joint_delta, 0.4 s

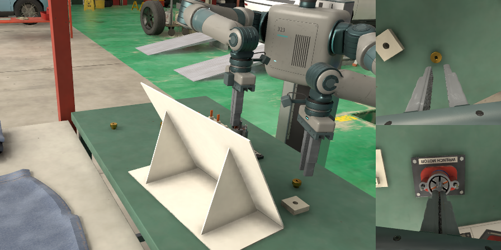R joints 100 1 -99 76 -78 84 -75, 621 104 112, 0 0 -100, 51 86 0, 2. L joints 71 50 -62 94 -102 104 -2, 635 366 57, 0 0 -100, -66 -75 0, 22. Torso joints 655. Camera 1553 751 564, -68 -62 -39, -69 73 5

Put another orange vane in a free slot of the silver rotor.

R507509478524509479777498
